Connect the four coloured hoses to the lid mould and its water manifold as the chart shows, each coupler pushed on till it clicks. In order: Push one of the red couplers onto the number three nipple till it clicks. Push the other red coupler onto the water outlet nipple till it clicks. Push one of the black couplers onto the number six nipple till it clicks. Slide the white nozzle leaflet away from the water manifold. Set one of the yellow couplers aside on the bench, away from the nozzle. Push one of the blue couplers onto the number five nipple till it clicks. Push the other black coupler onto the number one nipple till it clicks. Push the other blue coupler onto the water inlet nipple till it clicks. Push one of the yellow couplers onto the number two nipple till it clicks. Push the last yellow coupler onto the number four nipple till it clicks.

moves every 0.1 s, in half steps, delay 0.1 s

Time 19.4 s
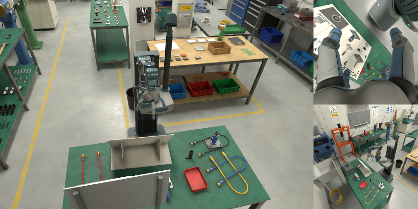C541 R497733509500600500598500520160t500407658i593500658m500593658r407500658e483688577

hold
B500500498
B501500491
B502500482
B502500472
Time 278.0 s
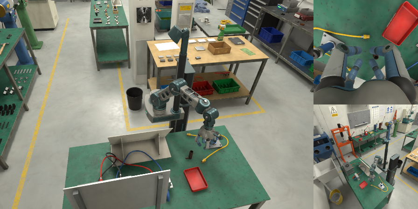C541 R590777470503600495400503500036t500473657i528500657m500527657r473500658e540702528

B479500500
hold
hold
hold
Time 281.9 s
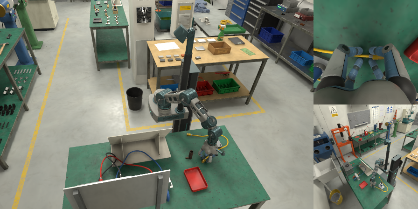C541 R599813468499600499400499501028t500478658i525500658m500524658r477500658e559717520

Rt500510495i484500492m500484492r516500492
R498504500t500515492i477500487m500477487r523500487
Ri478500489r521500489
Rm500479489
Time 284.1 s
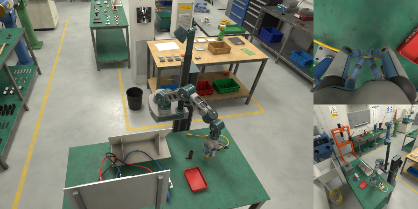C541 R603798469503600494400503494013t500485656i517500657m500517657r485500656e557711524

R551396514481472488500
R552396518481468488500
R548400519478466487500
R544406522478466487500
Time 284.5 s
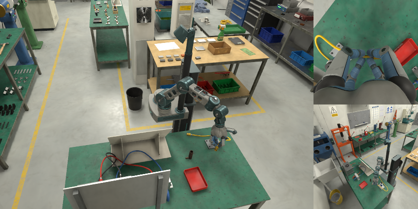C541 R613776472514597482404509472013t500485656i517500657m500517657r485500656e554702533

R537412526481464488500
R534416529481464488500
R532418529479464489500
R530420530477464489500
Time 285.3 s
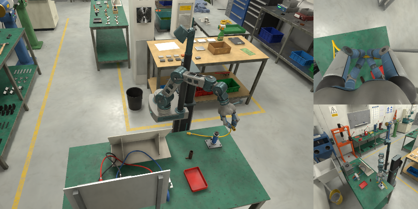C541 R629740483543584466434503425013t500485656i517500657m500517657r485500656e544692547

R514416534471468491500
R503414536471470491500
R483410541470470489500
R470408544470470487500
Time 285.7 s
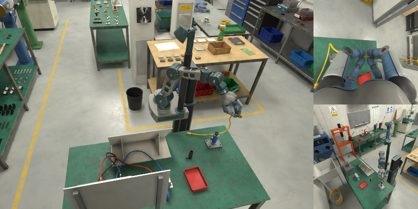C541 R632722490557572461452490413013t500485656i517500657m500517657r485500656e536689553

R456406548470472485500
R448404550470474485500
R442404549468478485500
R439406546468480485500
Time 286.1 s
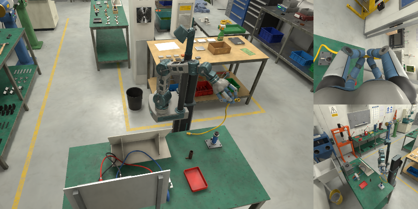C541 R622701500572556458468473409013t500485656i517500657m500517657r485500656e519687562

R434412541468484487500
R424416533470490487500
R414420527470496485500
R407422525471500484500
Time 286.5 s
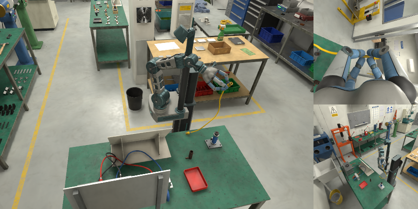C541 R608682508581537454473454415013t500485656i517500657m500517657r485500656e502689571

R408422518471502484500
R410420512473504484500
R418414503473506484500
R429406497475510483500
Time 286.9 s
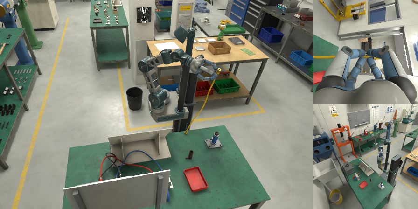C541 R588665512583517447465441427013t500485656i517500657m500517657r485500656e487694581

R441400488475512481500
R452394479475512481500
R456390472477512481500
R460386471477514481500
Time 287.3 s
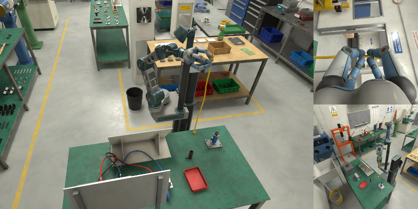C541 R576642508579496439452435442013t500485656i517500657m500517657r485500656e485693585

R464386470477514481500
R466386469477514481500
R464386470477514483500
R466390471480514484500
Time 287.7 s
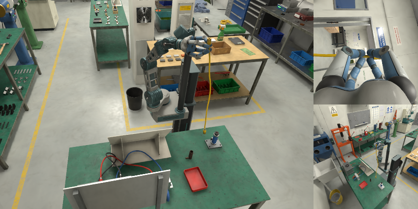C541 R568618502571476434438433458013t500485656i517500657m500517657r485500656e491689580

R473404474482512486500
R478420479485510487500
R484442483487508491500
R491464490492504494500
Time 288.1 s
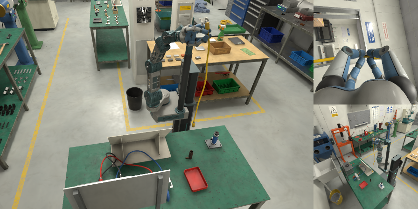C541 R562598497563463432430435471013t500485656i517500657m500517657r485500656e500687568

R495482495
R498492499497500497500
hold
R500500502
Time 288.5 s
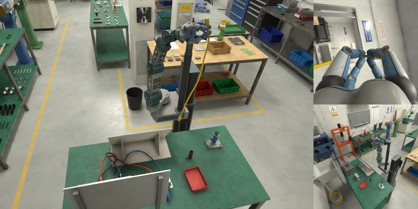C541 R561595496561459432428436474013t500485656i517500657m500517657r485500656e503687563

hold
hold
hold
hold
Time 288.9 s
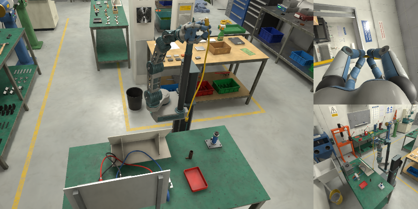C541 R561595496561459433428436474013t500485656i517500657m500517657r485500656e502687564

hold
hold
hold
hold
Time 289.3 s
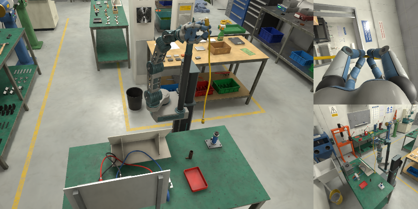C541 R561595496561459432428436474013t500485656i517500657m500517657r485500656e502687564

hold
hold
hold
hold
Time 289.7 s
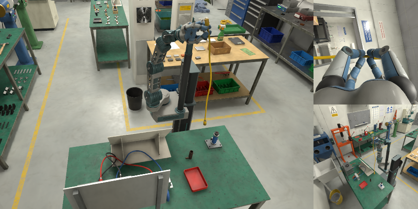C541 R561595496561459432428436474013t500485656i517500657m500517657r485500656e502687564

hold
hold
hold
hold
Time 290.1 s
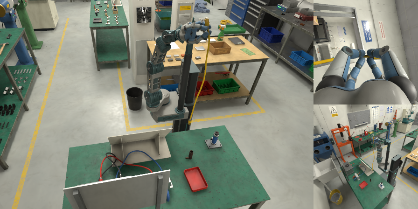C541 R561595496561459432428436474013t500485656i517500657m500517657r485500656e502687564

hold
hold
hold
hold
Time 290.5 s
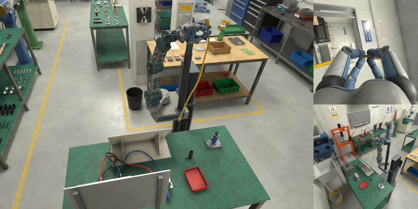C541 R561595496561459432428436474013t500485656i517500657m500517657r485500656e502687564

hold
hold
hold
hold
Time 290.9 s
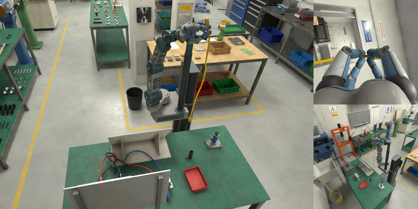C541 R561595496561459432428436474013t500485656i517500657m500517657r485500656e502687564

hold
hold
hold
hold
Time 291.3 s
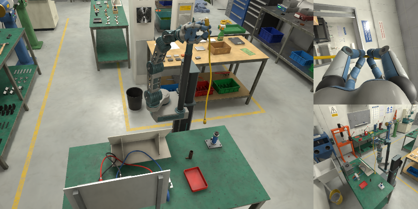C541 R561595496561459432428436474013t500485656i517500657m500517657r485500656e502687564

hold
hold
hold
hold
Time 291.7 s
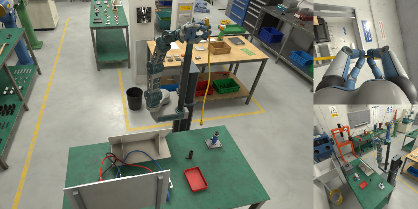C541 R561595496561459432428436474013t500485656i517500657m500517657r485500656e502687564

hold
hold
hold
hold
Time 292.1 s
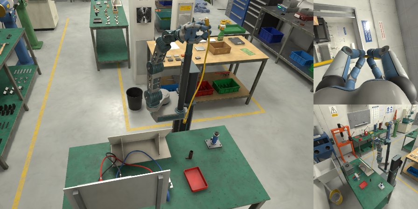C541 R561595496561459432428436474013t500485656i517500657m500517657r485500656e502687564

hold
B504500500
B512500500
B522500500
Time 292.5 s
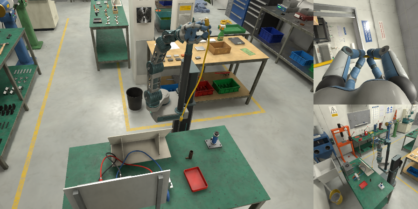C541 R561595496561459433428436474013t500485656i517500657m500517657r485500656e502687564

B532500500
B542500500
B550500500
B556500500
